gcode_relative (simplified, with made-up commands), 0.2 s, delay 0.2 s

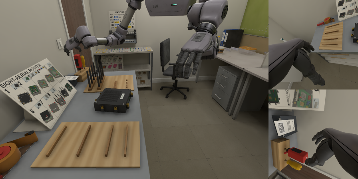R 381 -593 1128, -50 -59 -63, 81 -58 -10, 69, tips 15 8 125, 25 95 126, 5 88 125, -15 89 122, -37 88 109. L 470 279 1171, 0 0 -100, -96 26 0, 96, tips 16 17 121, 25 -98 125, 5 -102 125, -16 -104 122, -39 -98 106. Base. Camera 1012 408 1366, -72 -51 -47, -57 82 -3

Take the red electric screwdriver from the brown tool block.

T1 G91 G1 X-10.2 Y-20.8 Z-13.4 A-1.2 B1.5 C-5.2 S68.2
T1 M100 (thumb) -0.1 1.6 0.4
T1 M100 (index) -0.1 -1.9 -1.0
T2 G91 G1 X0.0 Y0.0 Z0.0 A0.0 B0.0 C0.0 S86.2
T2 M100 (thumb) -0.1 -3.1 0.8
T2 M100 (index) -0.3 3.2 0.0
T2 M100 (middle) 0.0 3.1 0.1
T2 M100 (ring) 0.3 3.2 -0.1
T2 M100 (little) 0.7 2.9 1.1
